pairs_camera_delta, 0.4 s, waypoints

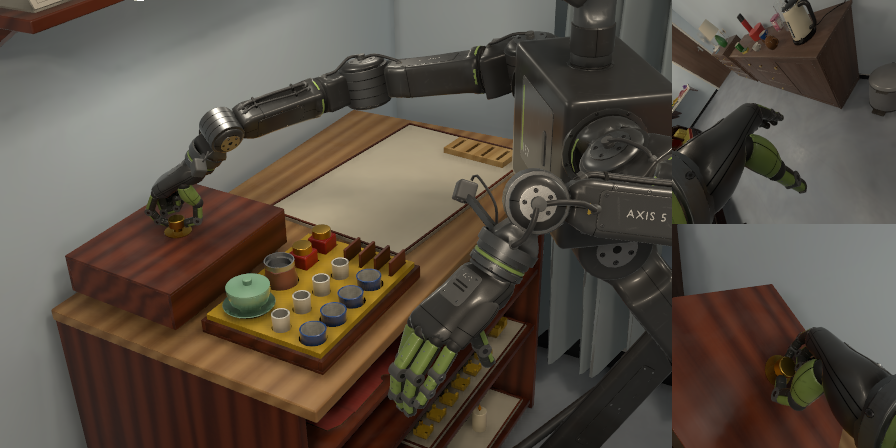R -300 6 1754, 5 87 49, -99 -2 14, 14, tips 17 26 107, 17 66 109, 6 45 63, -10 41 57, -22 41 51. L 119 168 1029, 6 87 49, 88 -27 38, 96, tips 15 12 123, 21 -106 124, 4 -106 125, -13 -107 122, -28 -104 102. Base. Camera 1750, -6 -87 -49

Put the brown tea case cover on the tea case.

R: position x=-2 y=-29 z=-17 rotation rx=-0.1 ry=-0.1 rz=+0.1 grip=-14 thumb thumb_x=+1 thumb_y=+11 thumb_z=-6 index index_x=+2 index_y=-12 index_z=-7 middle middle_x=+0 middle_y=+0 middle_z=+0 ring ring_x=-1 ring_y=+1 ring_z=-1 little little_x=+0 little_y=+0 little_z=+0 | L: position x=+1 y=+0 z=+0 rotation rx=+0.1 ry=+0.0 rz=+0.1 | base forward=+0 left=+0 turn_left=+0.0
